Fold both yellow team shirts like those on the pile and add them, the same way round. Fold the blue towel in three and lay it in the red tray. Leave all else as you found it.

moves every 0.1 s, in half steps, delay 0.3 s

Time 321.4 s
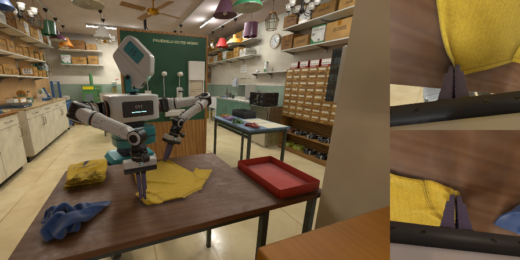C514 R450617433503600495409501458004e379530461 L455623545468593483440466427002e523528605

R537464520499478497500
R541464528500476496500
R545464534501474496500
R545472538501474496500
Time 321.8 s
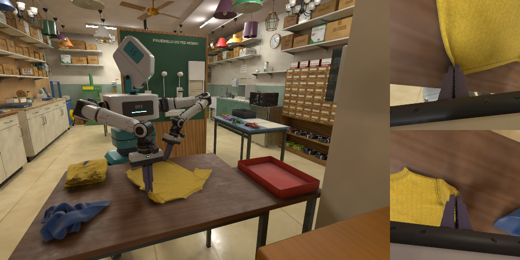C514 R457609436504600496415501447004e385528463 L455623545468593483440466427002e523528605

R547480541501476496500
R544490542501474496500
R543498544501472496500
R543504546501472496500
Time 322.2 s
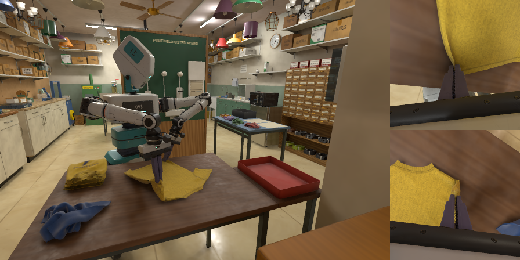C514 R467603444508600497427504432004e390526466 L455623545468593483440466427002e523528605

R543506546501472496500
R541508545501472496500
R539510544501474496500
R536516541501476496500
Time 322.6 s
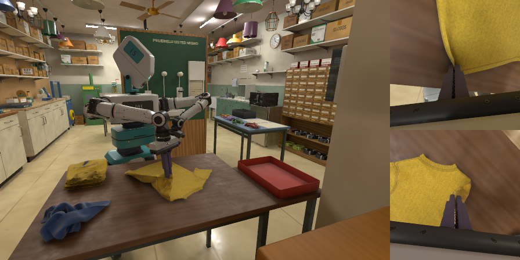C514 R476603454510599500443506418004e396527469 L455623545468593483440466427002e523528605

R534526540499478497500
R530534539499480497500
R527540536501480498500
R522534527501480496500
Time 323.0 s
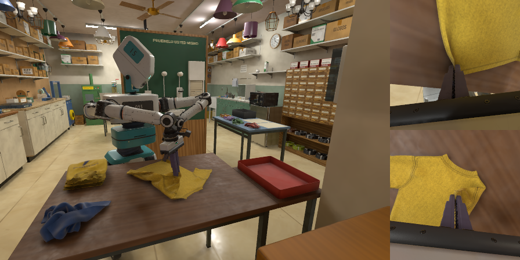C514 R483606462512599503457508410004e401530472 L455623545468593483440466427002e523528605

R516524519501480496500
R507512511
R501504503500496500500
hold
